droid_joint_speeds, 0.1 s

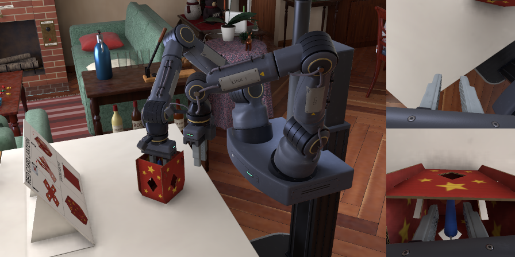R joints -10 50 21 91 -41 59 9, 480 -23 89, 0 0 -100, 69 -73 0, 36. L joints 10 15 27 101 -27 73 -21, 417 195 241, 0 0 -100, -74 -68 0, 26. Torso joints 503. Base. Camera 815 1215 893, -31 -84 -45, -93 36 -3

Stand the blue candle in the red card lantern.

[-0.04, -0.23, 0.10, -0.11, 0.17, 0.32, -0.11, 0.67, 0.00, 0.00, 0.00, 0.00, 0.00, 0.00, 0.00, 0.77, -0.001, 0.000, 0.000, 0.00]
